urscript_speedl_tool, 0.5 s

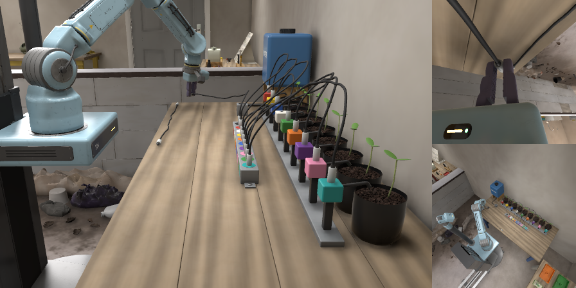R -108 290 1543, -11 99 13, -76 0 -65, 11. Base. Camera 359, 0 31 95, 100 1 0

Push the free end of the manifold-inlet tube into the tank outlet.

speedl(in_tool([0.096, -0.041, -0.056, 0.04, 0.95, -0.42]), a=5)
rq_move(255)
set_base([0.000, 0.000, 0.000])
